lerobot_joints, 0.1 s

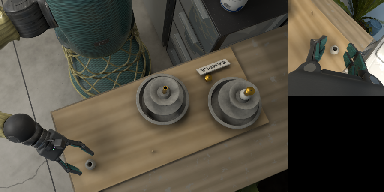R joints 116 76 71 139 74 43 33, 615 -195 886, 59 51 -63, 65 -76 0, 62. Torso joints 426. Camera 707 4 1800, -25 8 -97, 33 94 0
{"j1.pos": 115.9, "j2.pos": 75.7, "j3.pos": 70.6, "j4.pos": 138.8, "j5.pos": 73.5, "j6.pos": 42.8, "j7.pos": 32.9, "grip.pos": 55, "t1.pos": 426.0}

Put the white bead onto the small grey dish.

{"j1.pos": 115.9, "j2.pos": 75.7, "j3.pos": 70.5, "j4.pos": 138.6, "j5.pos": 73.6, "j6.pos": 42.9, "j7.pos": 32.6, "grip.pos": 55, "t1.pos": 426.0}
